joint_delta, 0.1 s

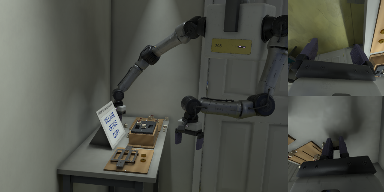R joints -22 64 -25 54 97 -37 -49, 136 -712 39, 0 0 -100, 19 -98 0, 19. L joints 21 -1 -42 80 14 -96 41, 449 -1 138, 0 0 -100, 0 -100 0, 94. Torso joints 596. Base. Camera 1644 666 612, -78 -60 -19, -62 79 3

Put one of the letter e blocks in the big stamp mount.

R386600501666488562631481 B500500500
